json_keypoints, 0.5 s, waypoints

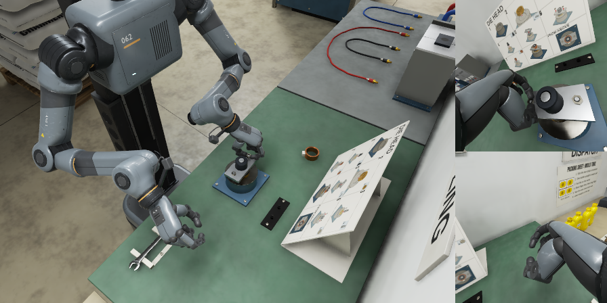R 570 -283 183, 51 50 -70, 71 -70 1, 9, tips 17 28 108, 26 64 109, 6 44 75, -13 40 66. L 474 50 91, 1 1 -100, -84 -55 -1, 1, tips 17 -32 107, 25 -56 109, 6 -44 65, -13 -41 58. Base. Camera 871 -518 918, -43 49 -76, 78 63 -3
{"right": {"points": [509.8, -342.6, 267.7, 560.1, -272.3, 183.2, 580.8, -292.8, 183.5], "thumb": [17.2, 28.2, 107.6], "index": [25.5, 64.1, 108.6], "middle": [5.6, 43.6, 74.7], "ring": [-13.1, 40.0, 66.3]}, "left": {"points": [473.4, 48.5, 211.4, 465.5, 43.9, 91.2, 483.4, 55.7, 91.5], "thumb": [17.0, -32.3, 107.2], "index": [24.8, -56.4, 109.0], "middle": [5.6, -44.0, 65.0], "ring": [-13.4, -41.3, 58.0]}, "base": [0.0, 0.0, 0.000]}

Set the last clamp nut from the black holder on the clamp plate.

{"right": {"points": [509.3, -342.6, 267.6, 559.8, -272.5, 183.1, 580.2, -292.7, 183.3], "thumb": [17.3, 28.4, 107.5], "index": [25.2, 64.2, 108.5], "middle": [5.6, 44.2, 74.3], "ring": [-13.1, 40.0, 66.4]}, "left": {"points": [476.4, 48.2, 209.4, 467.4, 49.6, 89.2, 488.4, 50.3, 89.5], "thumb": [19.8, -50.5, 98.9], "index": [23.8, -40.0, 97.4], "middle": [5.6, -44.1, 64.9], "ring": [-13.4, -42.3, 59.0]}, "base": [-0.1, 0.0, 0.001]}
